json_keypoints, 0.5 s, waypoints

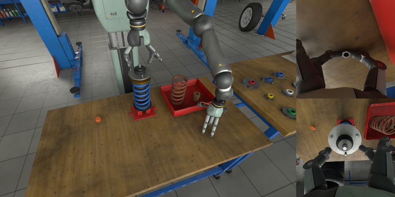R 444 1 356, 0 -1 -100, -1 100 -1, 73, tips 0 -48 145, 23 90 139, 0 43 147, -23 94 136. L 640 357 1, -1 0 -100, -76 65 1, 21, tips 0 23 129, 23 -103 129, 0 -16 131, -23 -103 129. Base. Camera 990 -126 686, -67 20 -72, 30 95 -2
{"right": {"points": [444.0, 2.0, 476.0, 444.6, -45.4, 356.3, 444.0, 48.1, 355.8], "thumb": [0.0, -47.8, 145.0], "index": [23.0, 90.2, 139.1], "middle": [0.0, 43.3, 146.8], "ring": [-23.0, 94.2, 136.1]}, "left": {"points": [640.8, 357.1, 120.6, 624.3, 370.7, 0.8, 655.5, 343.8, 0.5], "thumb": [0.0, 23.0, 129.2], "index": [23.0, -103.2, 128.6], "middle": [0.0, -16.0, 130.7], "ring": [-23.0, -103.2, 128.6]}, "base": [0.0, 0.0, 0.000]}

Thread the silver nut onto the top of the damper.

{"right": {"points": [439.9, -76.0, 527.8, 440.1, -122.3, 408.1, 440.3, -31.3, 407.5], "thumb": [0.0, -44.8, 145.0], "index": [23.0, 104.3, 127.7], "middle": [0.0, 44.3, 147.0], "ring": [-23.0, 102.2, 129.1]}, "left": {"points": [641.0, 357.1, 120.8, 632.2, 364.0, 0.9, 648.1, 350.3, 0.8], "thumb": [0.0, 18.6, 127.7], "index": [23.0, -100.2, 131.6], "middle": [0.0, -9.0, 128.2], "ring": [-23.0, -101.2, 130.6]}}
